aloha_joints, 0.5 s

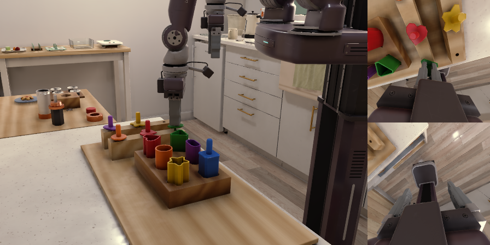R joints -22 9 21 135 0 16 22, 284 -98 240, 0 0 -100, 0 -100 0, 94. L joints -1 36 39 92 1 13 -4, 413 180 93, 0 0 -100, -9 -100 0, 12. Torso joints 834. Base. Camera 406 1091 397, -2 -95 -32, -100 2 1
[-0.026, 0.626, 0.684, 1.601, 0.011, 0.229, -0.072, 0.13, -0.385, 0.154, 0.359, 2.350, -0.003, 0.280, 0.388, 1.00, 0.834, 0.000, 0.000, 0.000]

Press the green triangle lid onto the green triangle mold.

[0.060, 0.395, 0.620, 1.740, 0.011, 0.384, -0.290, 0.00, -0.385, 0.155, 0.358, 2.349, -0.003, 0.281, 0.388, 1.00, 0.833, 0.000, 0.000, 0.000]
